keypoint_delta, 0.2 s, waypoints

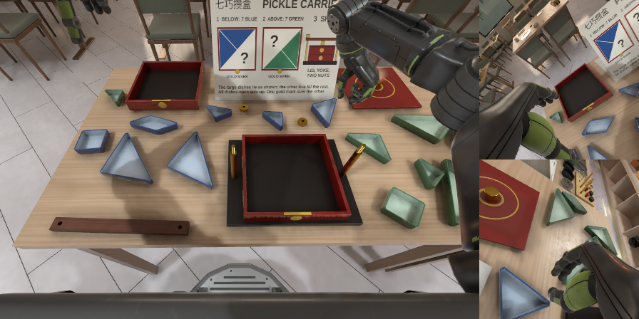R 313 396 500, -11 99 3, 94 11 -31, 17, tips 15 31 124, 23 63 125, 6 63 125, -10 40 66, -21 39 60. L -265 165 417, 0 100 0, 0 0 -100, 96, tips 15 12 123, 21 -106 124, 4 -106 125, -13 -107 122, -28 -104 102. Base. Head 0 55. Camera 500, 0 82 57, 100 0 0

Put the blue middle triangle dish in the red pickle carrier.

R491525503498499508504501499t500500500i500500500m500500500r500500500l500500500 L500500500500499500500499500 B500500500
